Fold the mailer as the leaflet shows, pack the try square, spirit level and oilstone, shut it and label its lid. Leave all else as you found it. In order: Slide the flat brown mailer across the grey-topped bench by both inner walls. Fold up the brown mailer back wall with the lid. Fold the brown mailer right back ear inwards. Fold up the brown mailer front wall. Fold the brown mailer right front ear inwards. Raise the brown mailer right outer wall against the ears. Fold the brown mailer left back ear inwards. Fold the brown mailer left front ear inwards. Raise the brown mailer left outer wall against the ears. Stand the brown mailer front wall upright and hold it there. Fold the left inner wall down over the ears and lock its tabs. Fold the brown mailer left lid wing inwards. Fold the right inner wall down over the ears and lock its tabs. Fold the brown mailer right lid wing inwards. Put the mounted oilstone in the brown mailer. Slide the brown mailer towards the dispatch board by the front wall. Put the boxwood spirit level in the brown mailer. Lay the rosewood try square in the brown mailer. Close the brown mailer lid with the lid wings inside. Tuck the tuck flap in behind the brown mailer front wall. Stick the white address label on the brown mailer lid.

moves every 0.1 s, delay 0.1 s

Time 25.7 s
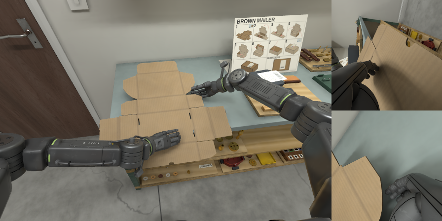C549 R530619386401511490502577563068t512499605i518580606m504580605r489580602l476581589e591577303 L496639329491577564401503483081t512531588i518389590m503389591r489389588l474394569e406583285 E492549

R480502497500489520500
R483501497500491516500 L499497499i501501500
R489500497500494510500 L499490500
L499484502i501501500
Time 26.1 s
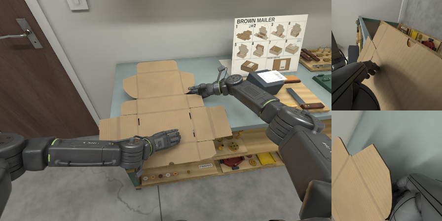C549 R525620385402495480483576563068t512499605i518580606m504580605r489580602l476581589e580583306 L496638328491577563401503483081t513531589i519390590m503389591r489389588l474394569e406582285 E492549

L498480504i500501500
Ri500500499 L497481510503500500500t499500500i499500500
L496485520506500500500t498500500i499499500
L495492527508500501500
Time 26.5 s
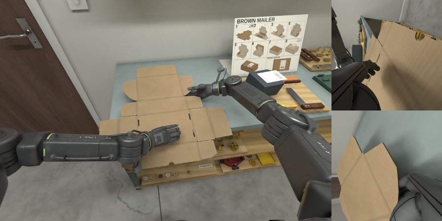C549 R525619385402494480482576562068t512499605i517580605m504580605r489580602l476581589e580584307 L495632332491575565401503483081t514531589i518390590m503389591r489389588l474394569e405578286 E492549

L495498529508500501500
L496505523507500501500
L498512514e505506501
L499517506
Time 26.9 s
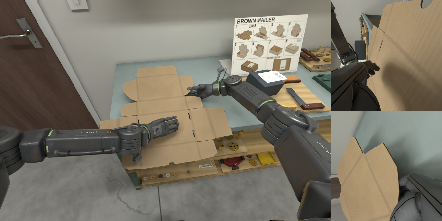C549 R525619385402494480482576562069t512499605i517580605m504580605r489580602l476581589e580583306 L493633341490569571401503483081t513531589i518390590m503389591r489389588l474394569e406579286 E492549

L499519501
Ri500500501 L499516500
L499511500t502500500
Ri501498501
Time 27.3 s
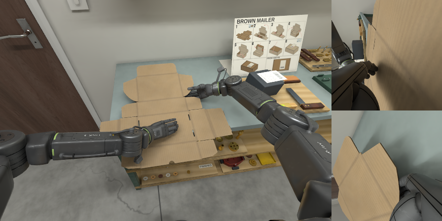C549 R525619386402494480482576562070t512499605i517583605m504580605r489580602l476581589e580584307 L493637342490569572401503483081t507531588i514389589m503389591r489389588l474394569e407582287 E492549

R499500500 Lt507500501
Ri501496501 Lt509500501i504502502
Ri501496501 Lt510500501i505502502
R499498499501500501500i501495501 Lt511500501
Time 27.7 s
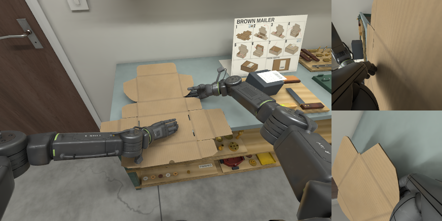C549 R525620386402494480482576562069t512499605i518582605m504580605r489580602l476581589e579584307 L494637342490569572401503483081t507531588i514389588m503389591r489389588l474394569e407582287 E492549

R498493493506498504500 Lt512500501i506503502
R499487486512495507500 Lt512500501
R499483480517494508500i500495500e520514484 Lt513500501i507503503
R499482477520494508500e520518480 Lt514500501i508503503
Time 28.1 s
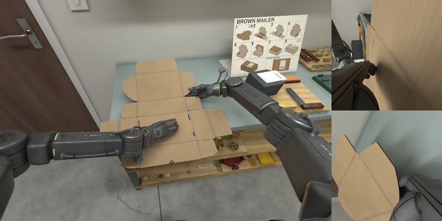C549 R525616382404491475476568569070t512499605i519583605m504580605r489580602l477581589e583586304 L493637342490569572401503483081t509531588i514389588m503389591r489389588l474394569e407582287 E492549

R499483475521494508500i499493500e518520477
R500484473521494507500 Lt514500501i508504504
R500485470521494507500i500494501 Li509504504
R501487468521494506500 Lt514500501
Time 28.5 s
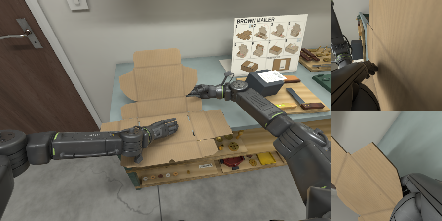C549 R525611374406491467466547582069t512499605i518580605m504580605r489580602l476581589e590591296 L493637342490569572401503484081t511531589i516389589m503389591r489389588l474394569e407581287 E492549

R502489468522494505500 Lt514499500i509504503
R502492467522494503500i500496501 Li509505503
R503495468522495501500 Li509505503
R503498468522495499500 Lt514499500i509505503
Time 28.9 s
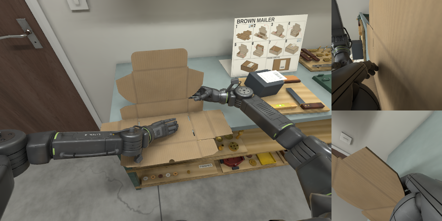C549 R527608363409497459460523589068t512499605i518578606m504580605r489581602l476581589e596595289 L493637342490569572401503484081t512532588i517389589m503389591r489389588l474394569e407581287 E492549

R503502469522496499500i500498500
R502505469522497498500i500499500e513506479 Li509505504
R502508470522498498500i499500500l501499500e512506478
R502511471522498498500i500501500
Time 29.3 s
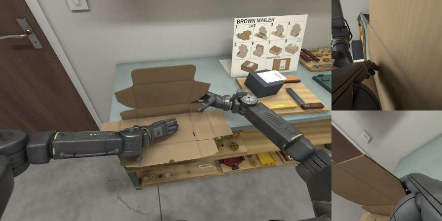C549 R528610353410510457457500590067t512499605i518577606m504580605r489581602l477581589e601597281 L493637342490569572401503484081t512532588i517389589m503389591r489389588l474394569e407581287 E492549

R502513473522499498500i500502500 Li509506504
R501516475522500498500i500503500r500498500e501518475
R501517477521501498500l499501500 Li509507505
R501518480519501499500l498501500
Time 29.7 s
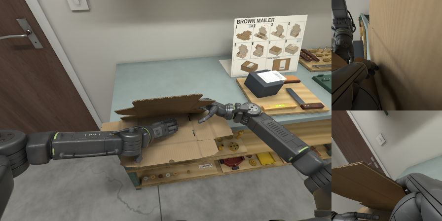C549 R529616344411525463457475587069t512499605i517580606m504580605r490581602l478581589e603602273 L494636342491569572401504484081t512532588i519389589m503389591r489389588l474394569e407581287 E492549

R501513486513500500500 Lt514498501
Rl498500500
Li507507505
hold
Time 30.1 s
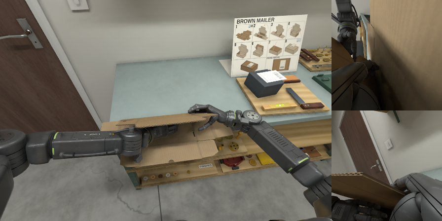C549 R529618341411528465457467584069t512499605i517580606m504580605r489580602l477581589e602605269 L494636342491569572401504484081t512532588i519389589m503389591r489389588l474394569e407581287 E492549

Lt514498501
Rr500501500 Li507508506
R499497504495500500500 Lt515498501
R498491512488500501500
R498486519481499501500 Li506508505
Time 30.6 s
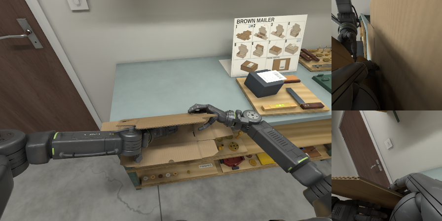C548 R529616343411524463457473586069t512499605i517580606m504580605r489581602l477580590e602604271 L494636343491569572401504485081t512532589i519389590m503389591r489389588l474394569e407581287 E492549

R497484523477499502500l498502499
R497483525475499502500
R497484527475500502500
R497486529475501502500l498503499 Lt515497501i506509505
